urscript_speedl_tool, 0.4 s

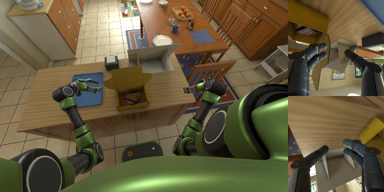R 313 666 421, -48 80 37, -82 -26 -52, 32, tips 0 -25 145, 12 24 147, -12 24 147. L -324 646 440, 61 65 45, -61 2 80, 39, tips 0 28 146, 12 -28 147, -12 -28 147. Base. Head -12 61. Camera 1640, 0 88 48, 100 0 0

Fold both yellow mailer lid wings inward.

speedl(in_tool([-0.137, 0.090, 0.107, -0.29, -0.11, -0.58]), a=5) # right
rq_move(190) # right
set_thumb([0.000, 0.000, 0.000]) # right
set_index([0.000, 0.000, 0.000]) # right
set_middle([0.000, 0.000, 0.000]) # right
speedl(in_tool([0.000, 0.000, 0.000, 0.00, 0.00, 0.00]), a=5) # left
rq_move(222) # left
set_thumb([0.000, -0.016, -0.005]) # left
set_index([0.000, 0.020, -0.005]) # left
set_middle([0.000, 0.017, -0.004]) # left
set_base([0.000, 0.000, 0.000])
set_head([0.00, 0.00])
